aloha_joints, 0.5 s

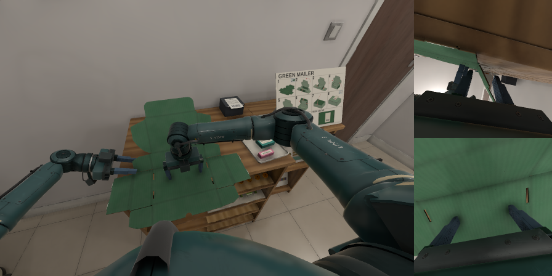R joints 76 18 -94 92 -108 81 -105, 454 -25 15, 8 0 -100, 2 -100 0, 110. L joints 44 38 -48 63 121 -74 90, 527 167 32, 0 -90 -43, 100 0 0, 45. Torso joints 364. Base. Head -15 42. Camera 109 -21 499, 72 -19 -67, -26 -97 0
[0.777, 0.671, -0.836, 1.103, 2.116, -1.298, 1.563, 0.41, 1.333, 0.319, -1.640, 1.601, -1.878, 1.414, -1.841, 1.00, 0.364, 0.000, 0.000, 0.000, -0.261, 0.734]

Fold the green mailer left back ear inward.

[0.747, 0.739, -0.852, 1.224, 2.144, -1.242, 1.602, 0.41, 1.321, 0.323, -1.646, 1.593, -1.886, 1.400, -1.840, 1.00, 0.363, 0.000, 0.000, 0.000, -0.261, 0.734]
